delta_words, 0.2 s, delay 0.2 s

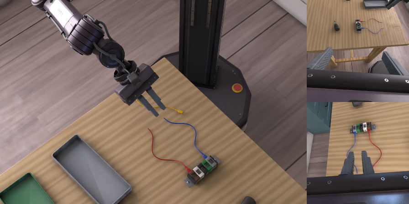R -28 1226 678, 57 71 -41, -72 21 -66, 16. L 405 1082 709, -68 65 -34, -49 -5 87, 110. Camera 1381, -3 87 50, 100 3 0

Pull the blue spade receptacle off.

R right 70 down 44 near 34 tipaway 6 ccw 1 tipleft 13 L right 0 tipaway 0
